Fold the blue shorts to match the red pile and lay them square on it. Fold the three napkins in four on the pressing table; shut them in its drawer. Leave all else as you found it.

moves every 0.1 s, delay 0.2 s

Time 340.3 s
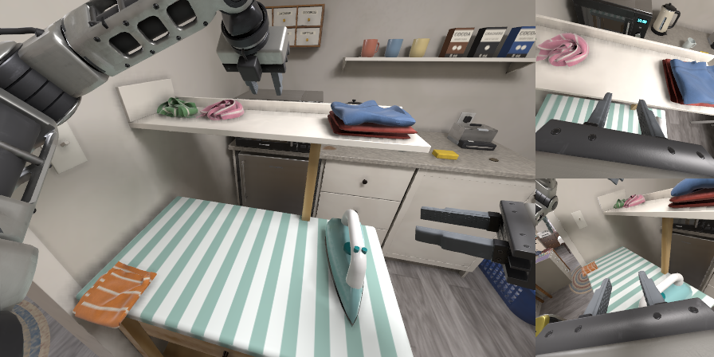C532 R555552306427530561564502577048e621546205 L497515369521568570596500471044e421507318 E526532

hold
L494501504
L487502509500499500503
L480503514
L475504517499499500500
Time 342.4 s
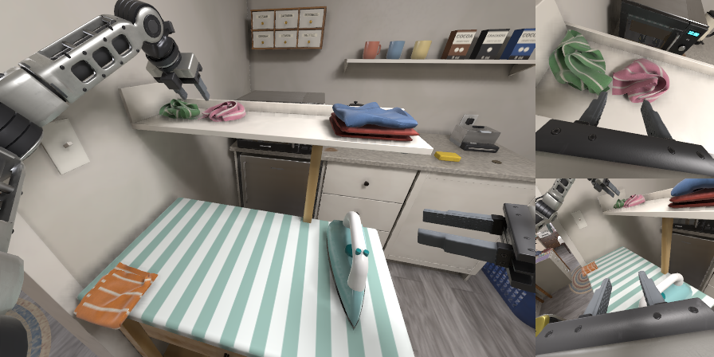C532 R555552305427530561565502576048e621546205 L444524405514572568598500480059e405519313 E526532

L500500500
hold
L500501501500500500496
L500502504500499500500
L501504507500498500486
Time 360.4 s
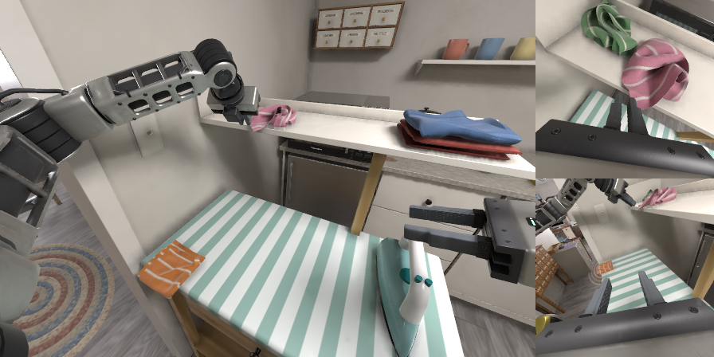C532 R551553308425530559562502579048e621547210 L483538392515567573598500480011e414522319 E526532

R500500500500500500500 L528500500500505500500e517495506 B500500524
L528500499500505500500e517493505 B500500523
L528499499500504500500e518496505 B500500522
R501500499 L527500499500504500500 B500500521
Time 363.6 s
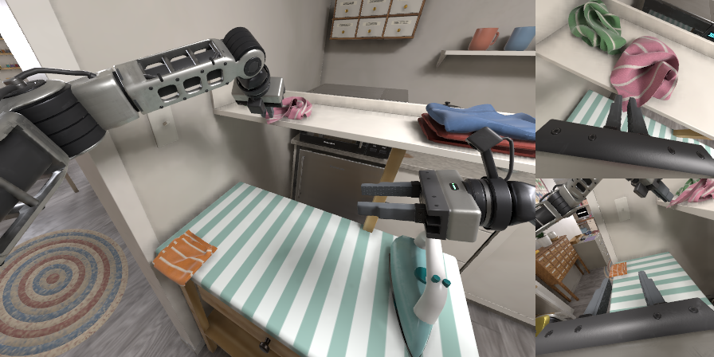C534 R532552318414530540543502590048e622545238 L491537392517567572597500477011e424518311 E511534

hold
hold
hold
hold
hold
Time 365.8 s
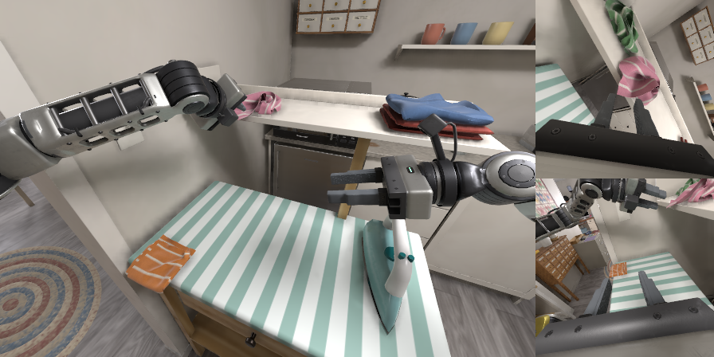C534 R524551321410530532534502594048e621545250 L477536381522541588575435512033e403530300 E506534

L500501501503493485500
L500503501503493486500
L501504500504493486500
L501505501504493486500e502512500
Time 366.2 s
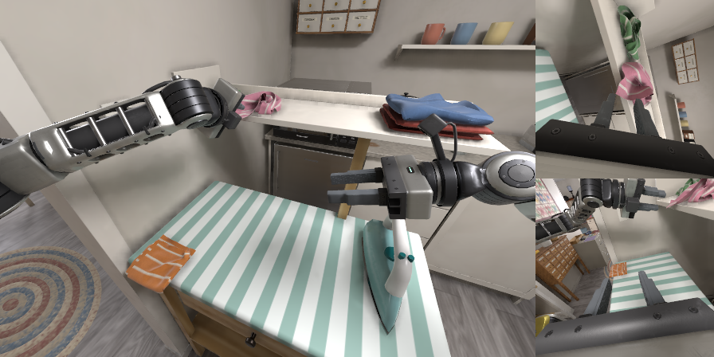C534 R524551321410530532534502594048e621545250 L477536381520532593557419516033e403535300 E506534

L500506501503493486500
L500506501503493485500
L500506501503493485500
L500505501504493486500
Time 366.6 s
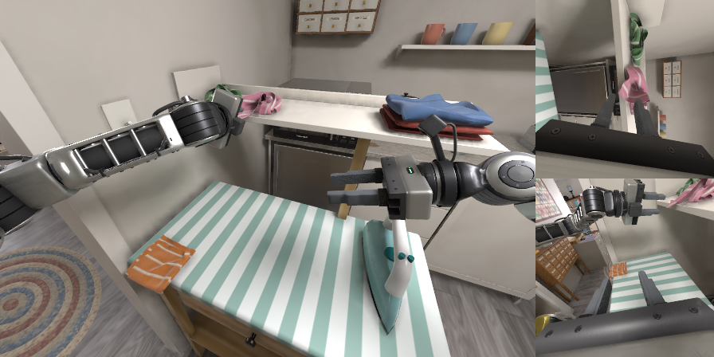C534 R524551321410530532534502594048e621545250 L477539381516523596536408516033e404541300 E506534

L500504501504493486500
L499503502503493486500
L499502503503493487500
L500501506502495491500
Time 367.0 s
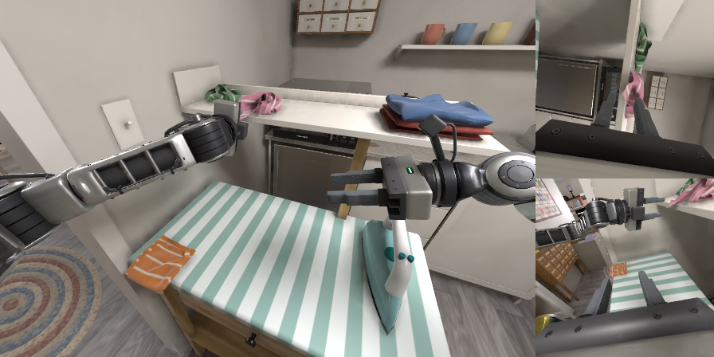C534 R524551321410530532534502594048e621545250 L477541382509515598513402514033e407548300 E506534

L500501511501498496500
L501501517
L501500520
L501499518
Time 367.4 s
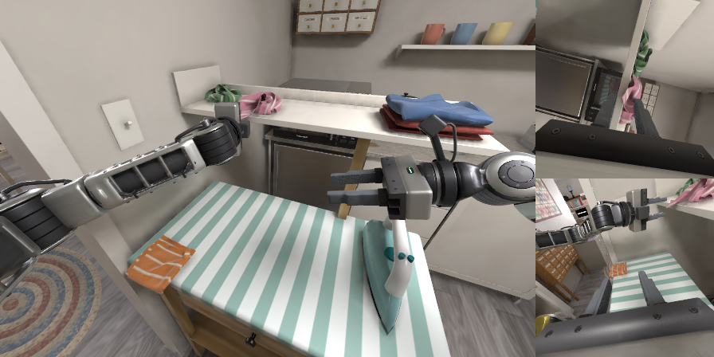C534 R524551321410530532534502594048e621545250 L477541386505512599501401512033e410552301 E506534

L501500513
L500500506
hold
hold
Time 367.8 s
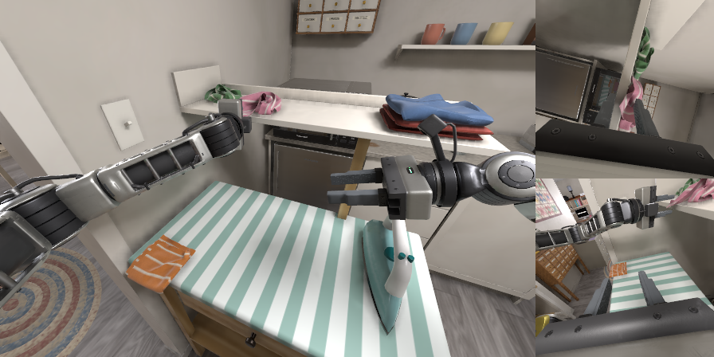C534 R524551321410530532534502594048e621545250 L477541393505512599501401512033e414551302 E506534

L500500501500500500484
L501500502500500500467
L501500502
hold
hold
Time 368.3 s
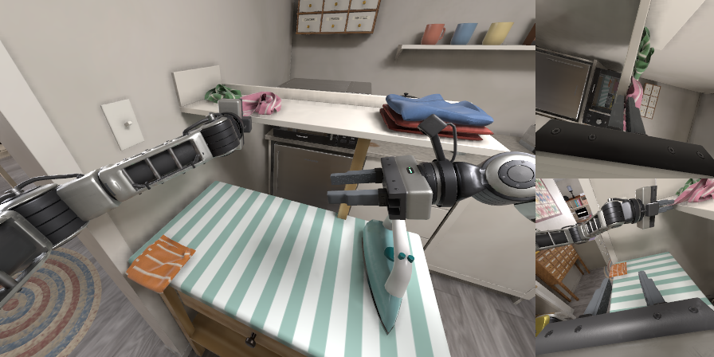C534 R524551321410530532534502594048e621545250 L477541393505512599501401512002e414551302 E506534

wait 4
L501495499
L501490498
L501484497
L501480496e500488503
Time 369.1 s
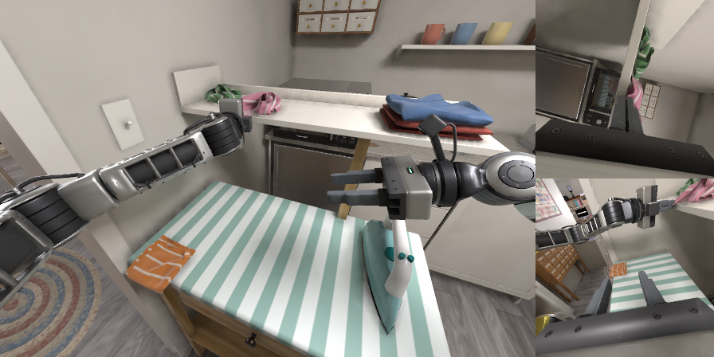C534 R524551321410530532534502594048e621545250 L478540393505512599501401512002e414551303 E506534

L501477494e499486503
L501475493
L502474493499501500500
L504474493497502500500
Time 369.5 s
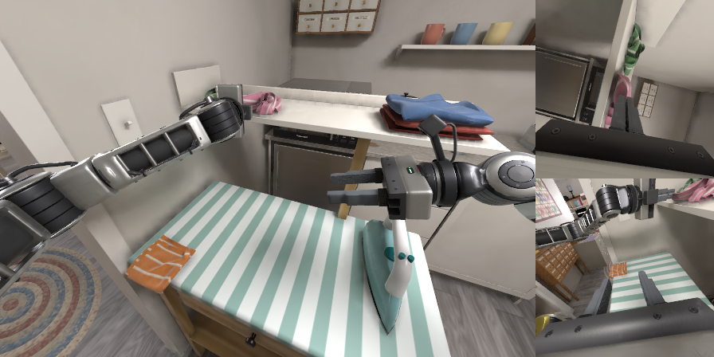C534 R524551321410530532534502594048e621545250 L478532391506512599501401512002e414546304 E506534

L504474493496504501500
L505473493495505502500
L504473494495505502500
L505473493495505502500
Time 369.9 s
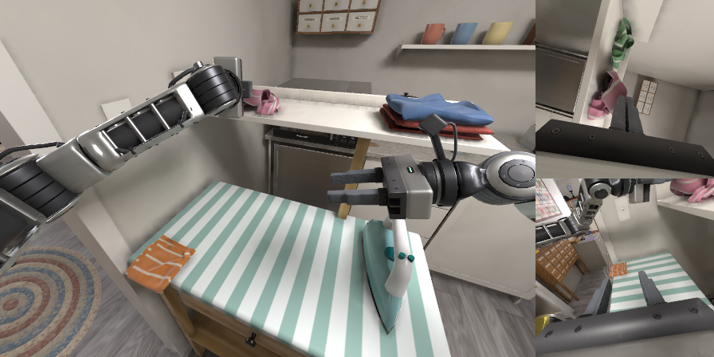C534 R524551321410530532534502594048e621545250 L479520388509516598502401515002e415540305 E506534

L505474493495505502500
L505475492495505502500
L506476491495505502500
L506478490494505502500
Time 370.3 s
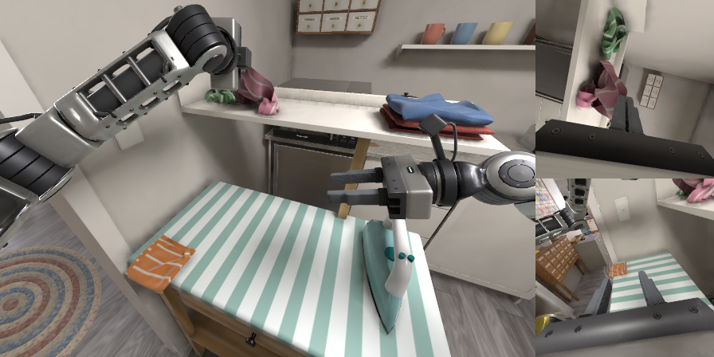C534 R524551321410530532534502594048e621545250 L482508385516524596507403523002e416531306 E506534

L505480489494504502500
L506482488495504502500
L506485485494505502500
L506487482492505501500
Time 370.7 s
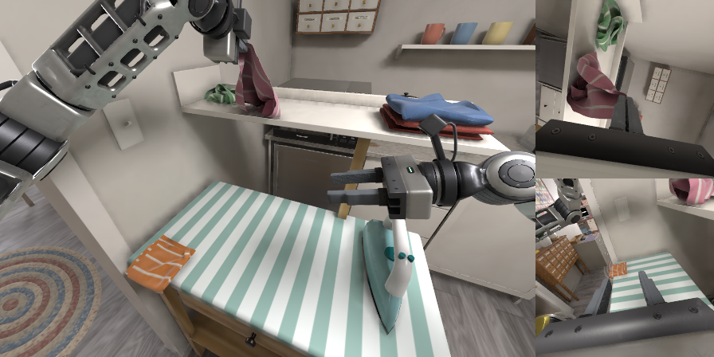C534 R524551321410530532534502594048e621545250 L484499381521532592512405530002e418523306 E506534

L506487478491504501500
L507487475491504501500
L507490473491504501500
L505493472491504501500e501485496
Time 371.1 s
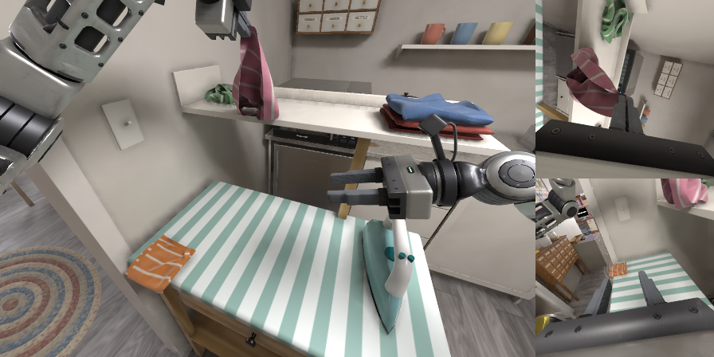C534 R524551321410530532534502594048e621545250 L487492373527542586516409539002e421516306 E506534

L504496472491504502500
L502499473491504502500
L502503474491503501500
L501506475491502501500
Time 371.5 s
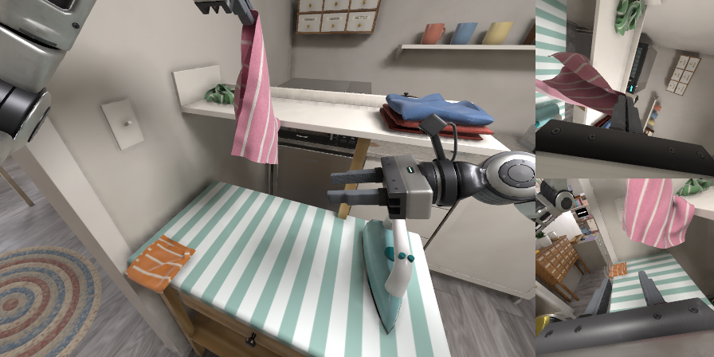C534 R524551321410530532534502594048e621545250 L489489360531554578520416550002e422510304 E506534

L501509475491501501500
L500511475491501501500e496498498
L499514476492501501500e489496495
L498515478493501500500e487495494
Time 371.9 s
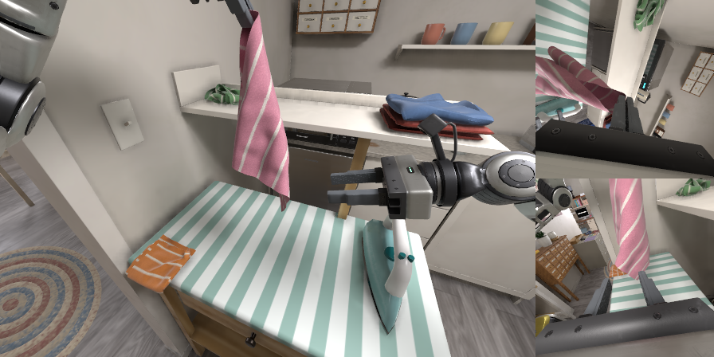C534 R524551321410530532534502594048e621545250 L490491349533564569524423560002e423509304 E506534

L498513483494501500500e489497495
L499510488495501501500e493498497
L500505494e497498498
hold
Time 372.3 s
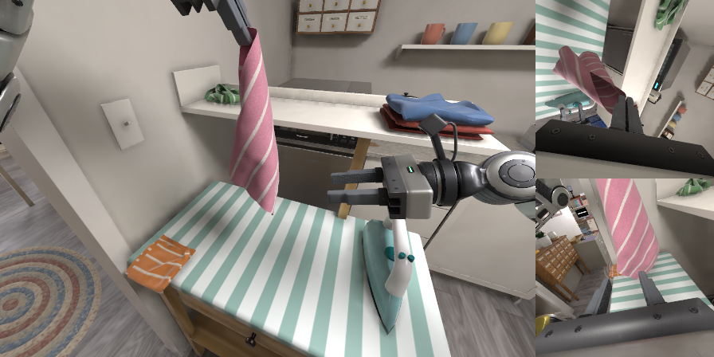C534 R524551321410530532534502594048e621545250 L489497340533571562525430567002e418507302 E506534

hold
hold
hold
hold
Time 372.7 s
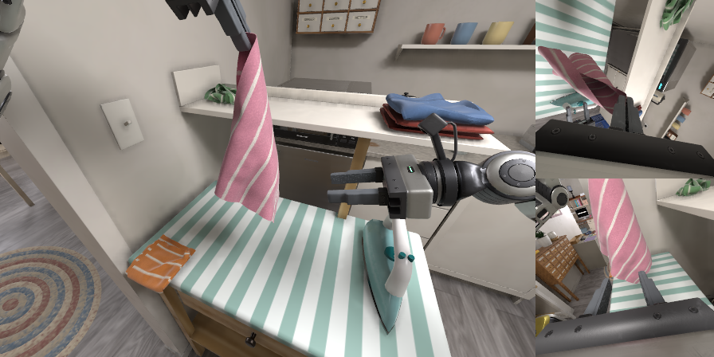C534 R524551321410530532534502594048e621545250 L489499338533573560526432569002e417506301 E506534

hold
hold
hold
hold
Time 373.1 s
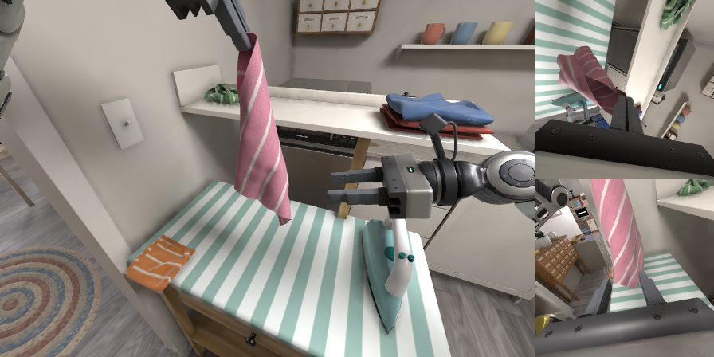C534 R524551321410530532534502594048e621545250 L489498338533573560526432568002e417506301 E506534

hold
hold
hold
hold
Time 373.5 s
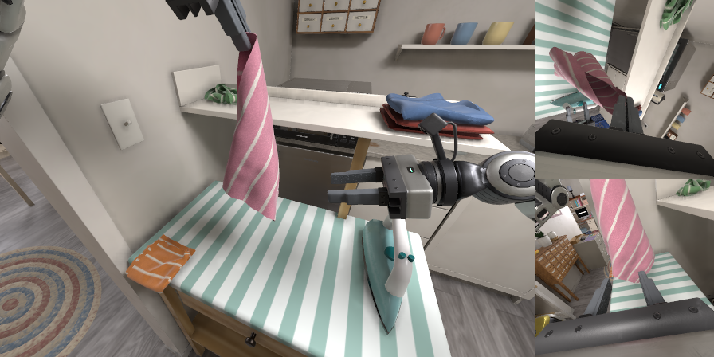C534 R524551321410530532534502594048e621545250 L489498338533573560526432568002e417506301 E506534

hold
hold
hold
hold
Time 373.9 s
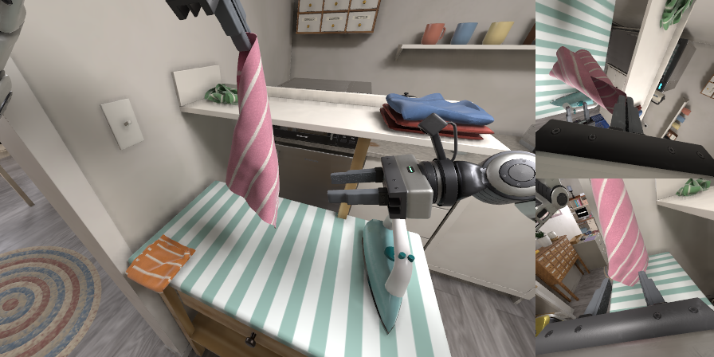C534 R524551321410530532534502594048e621545250 L489499338533573560526432568002e417506301 E506534

hold
hold
hold
hold
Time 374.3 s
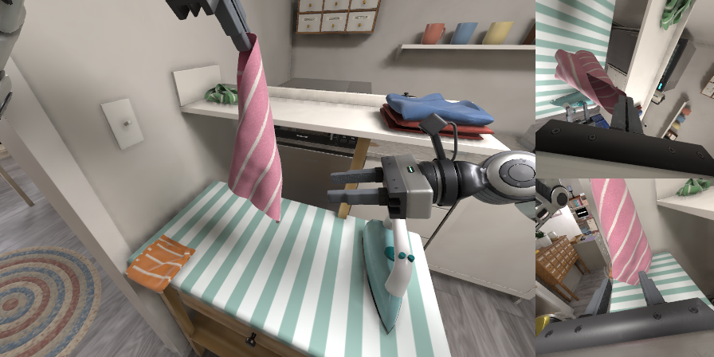C534 R524551321410530532534502594048e621545250 L489498338533573560526432568002e417506301 E506534

hold
hold
hold
hold
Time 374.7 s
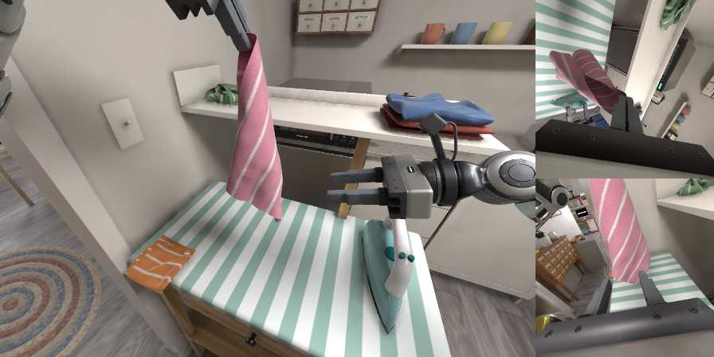C534 R524551321410530532534502594048e621545250 L489498338533573560526432568002e417506301 E506534

hold
hold
hold
hold
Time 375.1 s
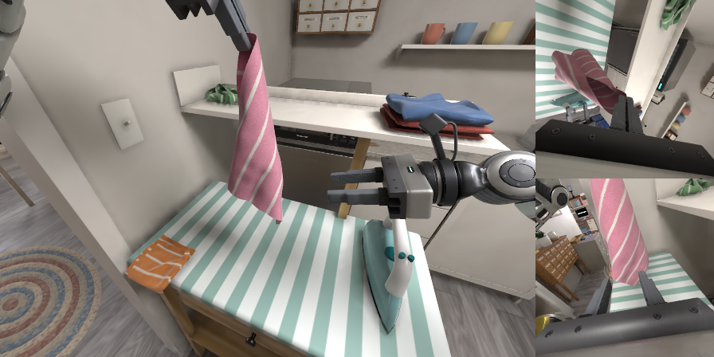C534 R524551321410530532534502594048e621545250 L489498338533573560526432568002e417506301 E506534

hold
hold
hold
hold
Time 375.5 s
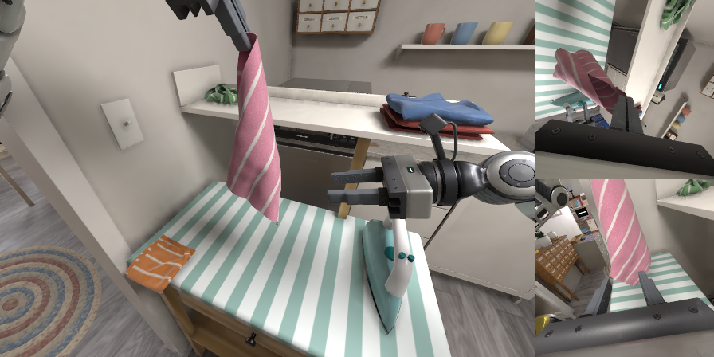C534 R524551321410530532534502594048e621545250 L489498338533573560526432568002e417506301 E506534

hold
hold
R498504498500503500500
R496508496501506501500
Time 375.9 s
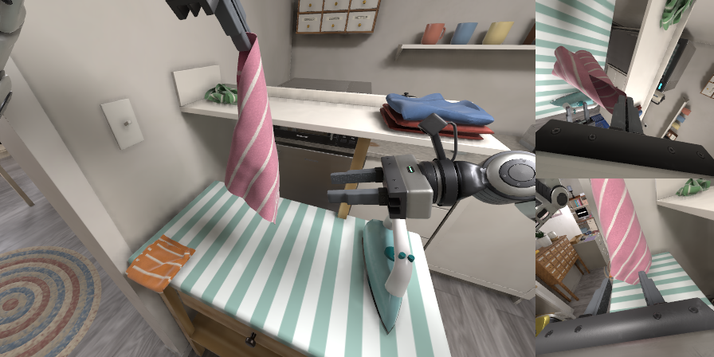C534 R524551321410530532534502594048e621545250 L489498338533573560526432568002e417506301 E506534

R494513494502509502500
R492516494502512502500
R493514496502511501500
R494510497502508502500
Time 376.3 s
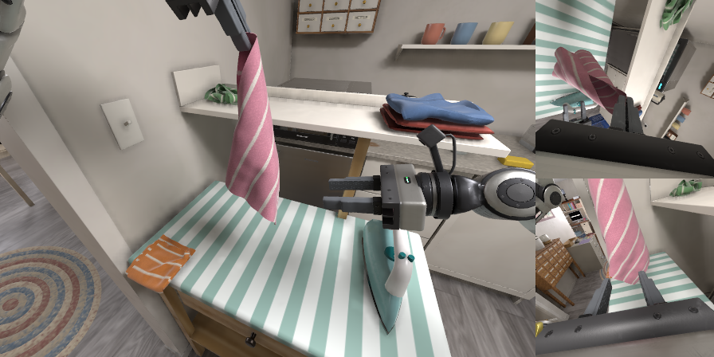C534 R523555320413528540542501591048e622544247 L489498338533573560526432568002e417506301 E506534

R495510497501506502500
R495509497501506501500
R493510498502507501500
R492512500502509502500e491535498
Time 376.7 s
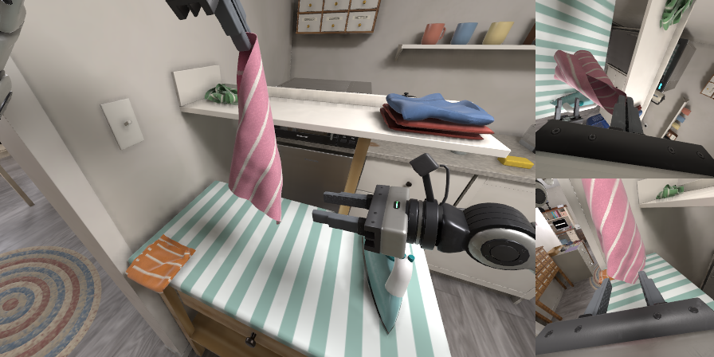C534 R520560318418525552554500584048e623543246 L489498338533573560526432568002e417506301 E506534

R492514501502511502500e488541496
R492516502503514503500e481551493
R490517503504515503500e473559490
R490518504504516503500e465560487
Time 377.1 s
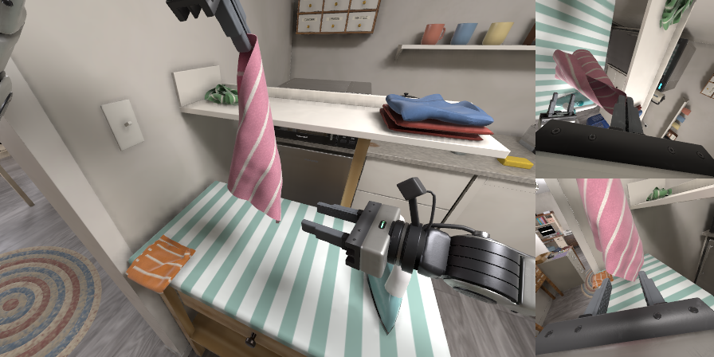C534 R516566317425521563564499577048e619558245 L489499338533573560526432568002e417507301 E506534

R490519504503516503500
R489521506502513503500
R488522510502509502500
R487520516501505500500
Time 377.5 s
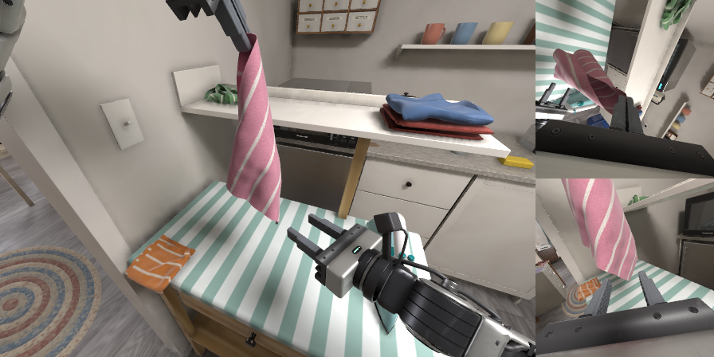C534 R512573319441514580580500559048e605583240 L489499338533573560526432569002e417506301 E506534

R487516522
R486510525
R486506524
R488503519500500500500
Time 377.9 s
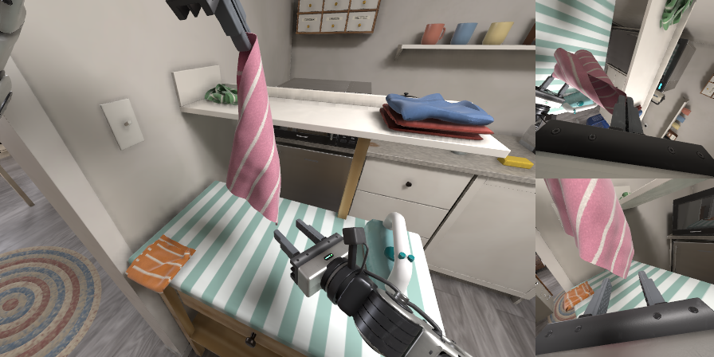C534 R506582326449512585585500552048e592593239 L489499338533573560526432568002e417506301 E506534

R491501514
R495500508
R498500503
hold
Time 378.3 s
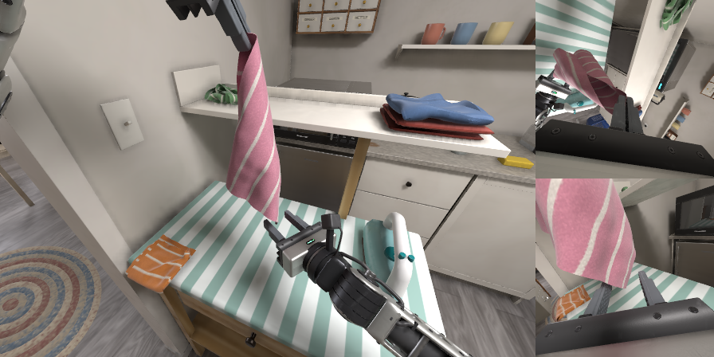C534 R501583335448512585585500552048e586595246 L489499338533573560526432568002e417506301 E506534

hold
hold
hold
hold
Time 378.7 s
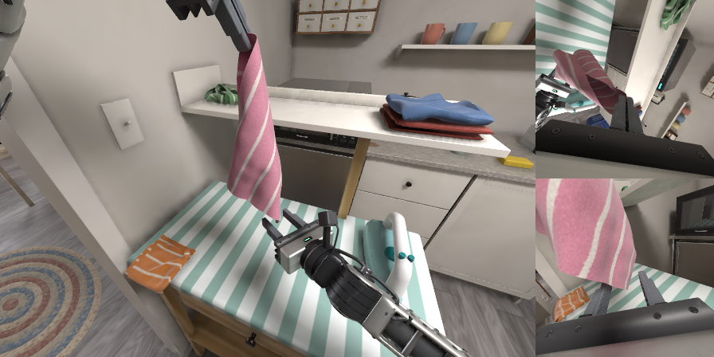C534 R500583335448512585585500552048e585595247 L489499338533573560526432568002e417506301 E506534

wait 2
R500502502500500500485
R500504504500500500466
R499504505
R499503504
hold
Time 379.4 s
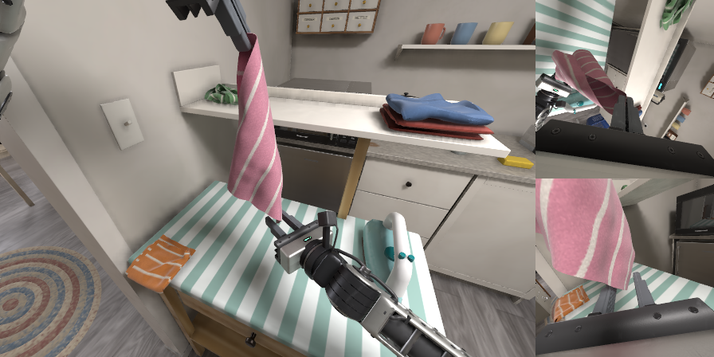C534 R501584336448512585585500552015e585595247 L489499338533573560526432568002e417507301 E506534

hold
R500500500500500500493
R500500500500500500493
R500500500500500500495
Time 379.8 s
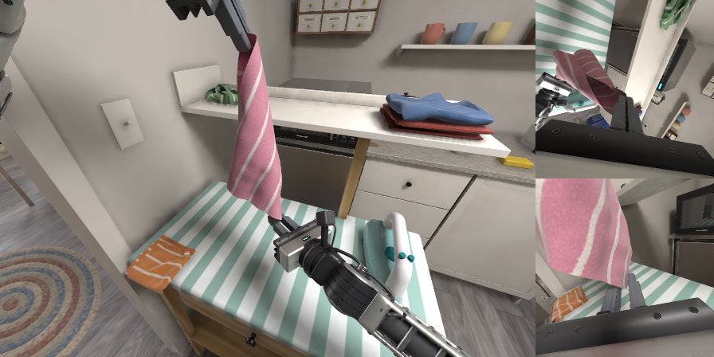C534 R500585337448512585585500552014e584595248 L489499338533573560526432568002e417506301 E506534

hold
hold
hold
hold
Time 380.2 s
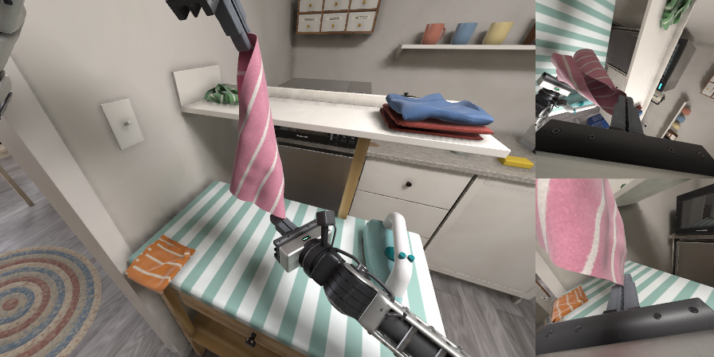C534 R500585337448512585585500552002e584595248 L489499338533573560526432568002e417506301 E506534

hold
hold
hold
hold
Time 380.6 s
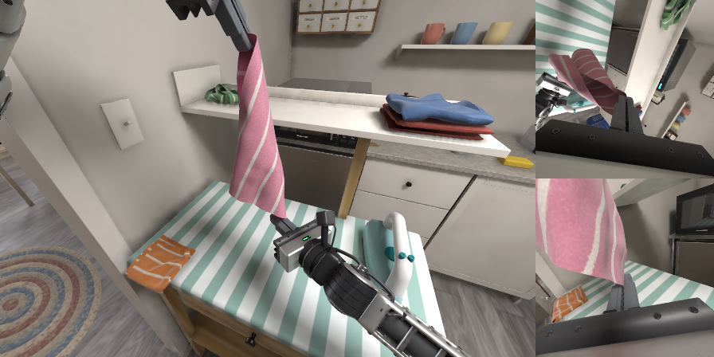C534 R500585337448512585585500552002e584595248 L489499338533573560526432568002e417506301 E506534

hold
R504498498500499499500 L499500500499500499500
R509495495500498497500 L498500501499501498500e493499497
R515492491500497496500 L496500502499501498500e490498495
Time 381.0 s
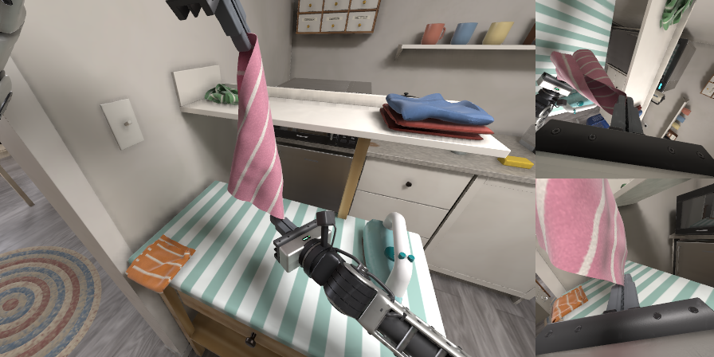C534 R500585337448512585585500552002e584595248 L489499338533573560526432568002e417507301 E506534

R518489489500495495500 L494500502498501498500e490500496
R521486488500494493500 L493501502498502497500e490503497
R522484488500494493500 L493501503498502497500
R521483488500494493500 L493502503498502496500
